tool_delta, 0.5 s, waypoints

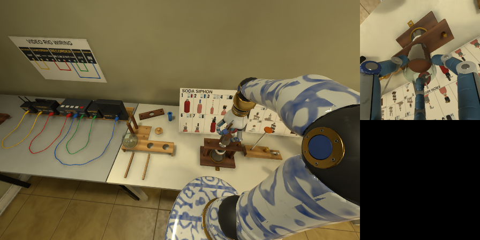R 221 519 349, 0 100 1, -33 -1 94, 49, tips 0 -33 146, 28 16 146, -29 16 146. Base. Camera 1601, 0 77 64, 100 0 0

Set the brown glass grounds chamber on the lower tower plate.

R502501527500500500485t500517494i479488490m522486491 B500500500
